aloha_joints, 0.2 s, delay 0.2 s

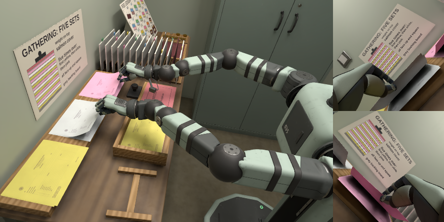R joints 89 38 82 72 3 33 -82, 774 -225 79, 70 0 -71, 71 0 70, 0, tips 13 32 105, 14 43 105, 5 37 58, -8 34 51. L joints 90 7 83 56 11 48 -75, 774 5 82, 70 0 -72, -72 0 -70, 0, tips 13 -33 104, 14 -46 105, 5 -36 62, -8 -34 55. Torso joints 610. Base. Camera 513 591 610, 4 -78 -63, -98 -14 11
[1.563, 0.117, 1.449, 0.979, 0.190, 0.834, -1.304, 0.00, 0.013, -0.033, 0.104, 0.014, -0.046, 0.105, 0.005, -0.036, 0.062, -0.008, -0.034, 0.055, 1.556, 0.669, 1.431, 1.257, 0.047, 0.575, -1.435, 0.00, 0.013, 0.032, 0.105, 0.014, 0.043, 0.105, 0.005, 0.037, 0.058, -0.008, 0.034, 0.051, 0.610, 0.000, 0.000, 0.000]

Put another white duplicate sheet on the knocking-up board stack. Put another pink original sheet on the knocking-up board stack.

[1.541, 0.112, 1.466, 0.965, 0.232, 0.818, -1.291, 0.12, 0.013, -0.023, 0.104, 0.013, -0.055, 0.105, 0.005, -0.037, 0.063, -0.008, -0.034, 0.055, 1.556, 0.670, 1.431, 1.257, 0.047, 0.576, -1.435, 0.00, 0.014, 0.038, 0.102, 0.015, 0.039, 0.104, 0.005, 0.037, 0.058, -0.008, 0.034, 0.051, 0.610, 0.000, 0.000, 0.000]
